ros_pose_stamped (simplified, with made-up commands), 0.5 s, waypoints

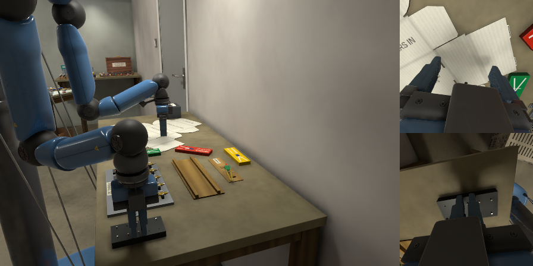R 341 -397 36, 0 0 -100, -98 -20 0, 11. L 400 287 57, 0 0 -100, 0 -100 0, 94. Base. Camera 420 -941 441, 11 94 -31, 99 -13 -2
right_pose: {position: {x: 0.3406, y: -0.3969, z: 0.0362}, orientation: {x: -0.775, y: 0.632, z: 0.001, w: 0.001}}
right_gripper: {position: 0.0111}
left_pose: {position: {x: 0.3996, y: 0.2865, z: 0.0572}, orientation: {x: -1.000, y: 0.000, z: 0.000, w: 0.000}}
left_gripper: {position: 0.0940}
base: {forward: 0.0000, left: 0.0000, turn_left: 0.000}

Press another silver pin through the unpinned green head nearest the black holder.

right_pose: {position: {x: 0.3404, y: -0.3963, z: 0.0319}, orientation: {x: -0.775, y: 0.632, z: 0.001, w: 0.001}}
right_gripper: {position: 0.0002}
